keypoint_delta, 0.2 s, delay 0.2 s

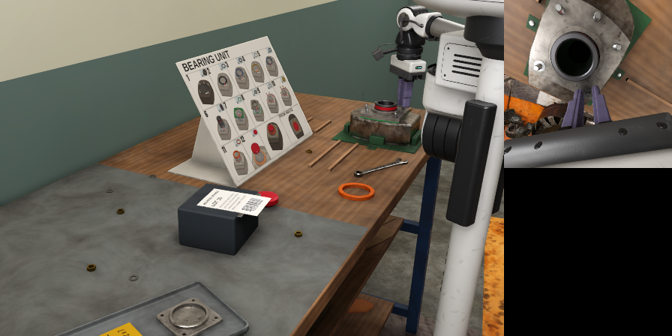R 420 412 1497, 0 100 1, -25 -1 97, 14. Base. Camera 1360, 0 38 93, 100 0 0

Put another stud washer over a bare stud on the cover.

R500507500499500504501500496 B500500500
